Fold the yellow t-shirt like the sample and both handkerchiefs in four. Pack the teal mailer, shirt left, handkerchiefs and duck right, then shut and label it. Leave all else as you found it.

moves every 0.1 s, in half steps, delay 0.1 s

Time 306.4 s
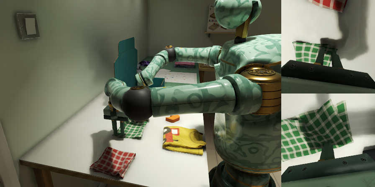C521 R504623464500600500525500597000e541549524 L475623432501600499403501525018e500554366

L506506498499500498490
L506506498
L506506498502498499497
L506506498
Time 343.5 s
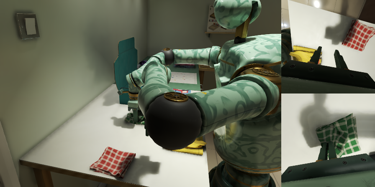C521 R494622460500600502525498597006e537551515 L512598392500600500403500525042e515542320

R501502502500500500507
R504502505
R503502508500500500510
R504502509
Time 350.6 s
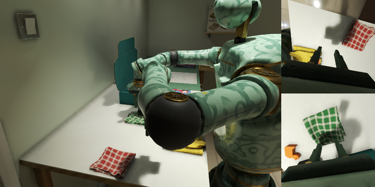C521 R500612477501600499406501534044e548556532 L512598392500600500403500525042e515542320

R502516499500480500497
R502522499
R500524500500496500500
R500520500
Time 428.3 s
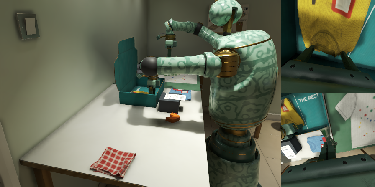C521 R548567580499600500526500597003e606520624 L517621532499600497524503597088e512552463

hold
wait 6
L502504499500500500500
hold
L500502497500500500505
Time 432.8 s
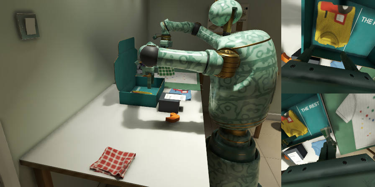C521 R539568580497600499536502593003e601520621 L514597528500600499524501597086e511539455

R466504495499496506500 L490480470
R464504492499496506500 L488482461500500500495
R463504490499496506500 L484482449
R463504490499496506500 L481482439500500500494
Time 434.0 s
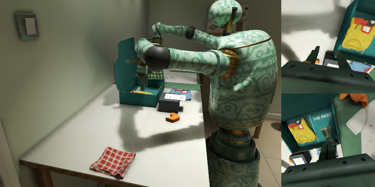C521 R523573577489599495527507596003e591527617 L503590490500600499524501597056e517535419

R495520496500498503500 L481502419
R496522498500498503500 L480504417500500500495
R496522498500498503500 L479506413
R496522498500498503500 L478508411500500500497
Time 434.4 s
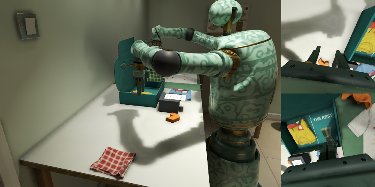C521 R521578577487599495526508596003e590530617 L498591472500600500524500597051e525537405

R498522497500498503500 L478508411
R499522498500498503500 L478508411498498501497
R499522498498498501500 L479510413
R497520500498498501500 L479510416498500501497
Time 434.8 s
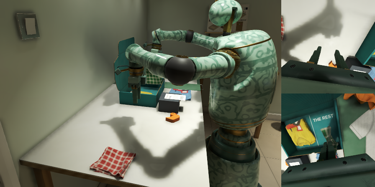C521 R521583576486599494524509597003e590533618 L494593453500600500523500597045e534540393

R499518498500498503500 L481510422
R500516500500498503500 L482510423
R500512500 L484512429
R500508500498498501500 L485512434
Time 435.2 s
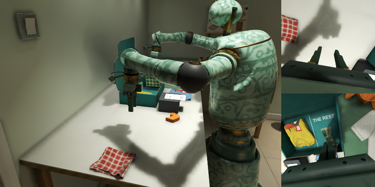C521 R520586576485599494523510597003e590536619 L490596437500600499523501597042e541543386

R501508502 L485514436
R504506505 L485514441498500501497
R503506508 L485516444
R504506509 L486518445
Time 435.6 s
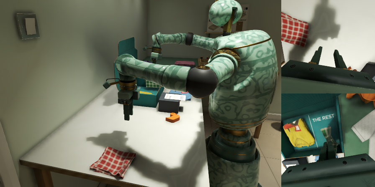C521 R520588578484599493522511597003e591537619 L486600423500600499523501597039e546545383

R504506509 L487520447
R504504512 L487520447498500501500
R505504514 L490522450
R504504515 L490522453
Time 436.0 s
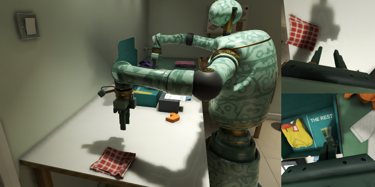C521 R521589580484599493522510597003e592538621 L483605412500600498523502597039e549547381

R504502515 L490522457497500500500
R505500514 L491520464
R506500511 L494518472498500501500
R504500509 L496514478
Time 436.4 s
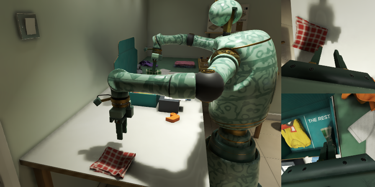C521 R522590583484599493522510597003e594539622 L482609405500600497524503597039e549547381

R502498506 L496508485
R501498504 L498504491
hold
hold
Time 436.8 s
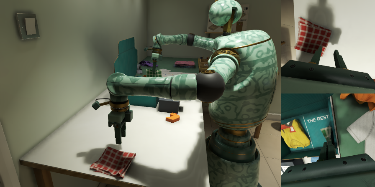C521 R522590584484599493522510597003e594539622 L481610403500600497524503597039e550548381

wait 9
R501500502
R501502502
R501504504 L502500499
R499504506
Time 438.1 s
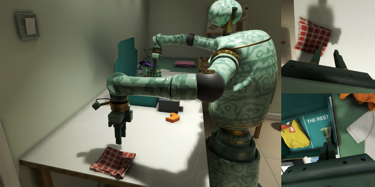C521 R522590584484599493522510597003e594539622 L481610403499600497524503597039e550548381

R499506506 L500502497498502501500
R499508506
R501512504 L500502497500502500500
R500512500503502500500 L500502497500502500500
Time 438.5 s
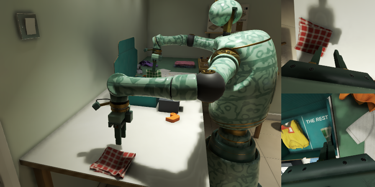C521 R521592585484599493522510597003e595541623 L481610403499600496524504597039e550548381

R498512494507502500500 L500502497500504500500
R498512487509500498500 L500504497500504500497
R496512481510500497500 L502504496
R495512476512500499500 L503504498498502501500
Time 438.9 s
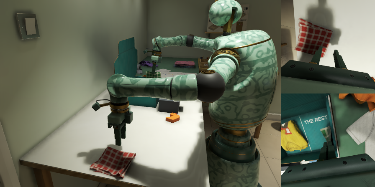C521 R521595583485599499523505597003e591540620 L481611402499600496527504596036e550548381

R495512474513502498500 L502502499
R496514475512502496500 L500502497500504500500
R495518476512500496500 L500504497500504500500
R495520476512500496500 L500506497
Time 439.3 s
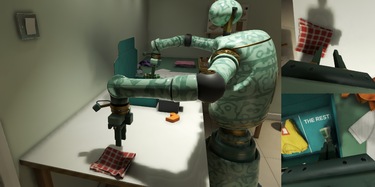C521 R520598578488599507524496597003e585540615 L481612401499600496529504596036e550548380

R496520478512500496500 L500504497498502501500
R496520478513500498500 L500504497
R496520478513500498500 L502504499500502500500
R495520476512502496500 L500504497500504500500
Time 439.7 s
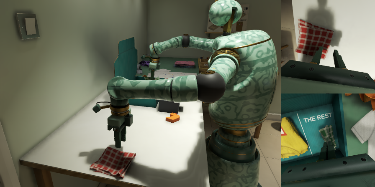C521 R519603573490598516524487596003e579540609 L481613401498600495530505595036e550548380

R495522476512502496500 L500504497
R496522478512500496500 L500506497
R496522481512500496500 L503506498500502500500
R496524481511502494500 L503504498
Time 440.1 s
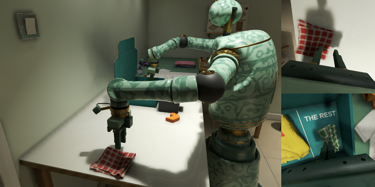C521 R517608568495597525524477594003e574541601 L481615400498600495532505595036e550548380

R496524481511502494500 L500504497
R494522479512500496500 L500506497
R494520479512500496500 L500506497
R497520480512500496500 L500506497
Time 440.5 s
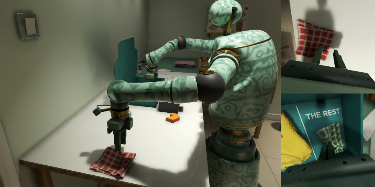C521 R516613564498595532524469592003e569543593 L481616400498600495533505594036e550548380

R498520481509500496500 L500508497
R497520482509502496500 L502508499
R496518485509502496500 L502506499
R496514485509500496500 L502506499
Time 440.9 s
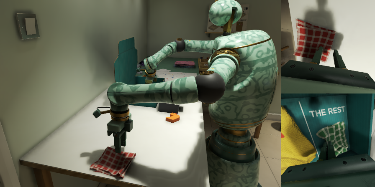C521 R515618560502592539524462589003e565546584 L481618399498600495532505594036e550548381

R499510488508500497500 L500506497
R498508491505500496500 L502504499
R499506496 L502502499
R500504497502500499500
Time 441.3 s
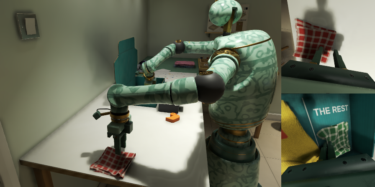C521 R515620558505590543522457587003e564547580 L481619399498600495532505594036e550548381

L500500500
hold
hold
hold
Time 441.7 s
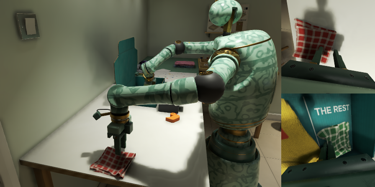C521 R515621558505590544522456587003e563548579 L481619399498600495532505594036e550548381

hold
hold
R501500502
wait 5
R502500499500500500515
R502498499500500500505
R500498500500500500493
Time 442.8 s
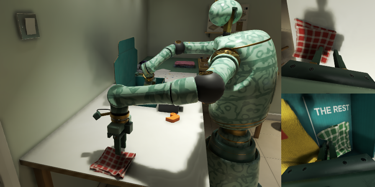C521 R515621558506590544522456587017e564548579 L481619399498600495532505594036e550548381

R500496500
R500494500501500502507
R502492499
R500490497498500501504
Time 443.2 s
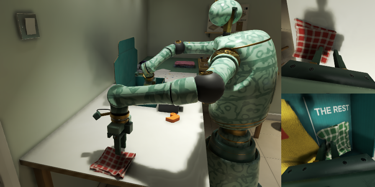C521 R515620558505590544522456587016e563547579 L481619399498600495532505594036e550548381

R499488496496500501500
R499484496493500500500
R500480497491500502500
R502476499487500502500
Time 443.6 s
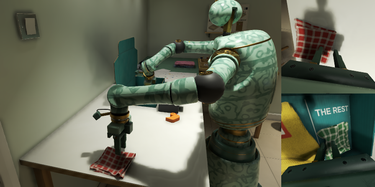C521 R514617557504592540523460589020e564545581 L481619399498600495532505594036e550548381

R502474503484500505500
R504472505481500504500
R503470508481500504500
R503470510480500503500
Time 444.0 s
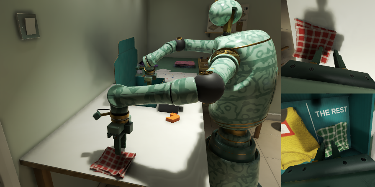C521 R515611558501596530524471593020e567542590 L481619399498600495532505594036e550548381

R503472518476500505500
R504476522476498505500
R502478526476498505500
R501480524480500503500
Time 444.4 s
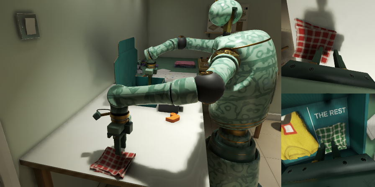C521 R515606562497599514523487596020e573542601 L481619399498600495532505594036e550548381

R500484523482500503500
R500488517488500504500
R501492512491500502500
R502496506
